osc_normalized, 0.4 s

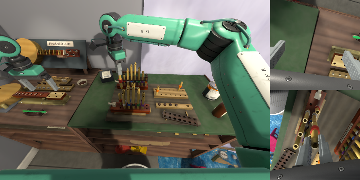R 558 87 1248, 0 -1 -100, 87 49 0, 14. L 481 468 1200, 0 0 -100, 0 100 0, 110. Base. Camera 137 3 1521, 72 -1 -70, -1 -100 0

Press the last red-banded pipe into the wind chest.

[-0.153, 0.129, -0.320, 0.002, -0.003, 0.152, 1.00, 0.000, 0.000, 0.000, 0.000, 0.000, 0.000, -1.00, 0.000, 0.000, 0.000]
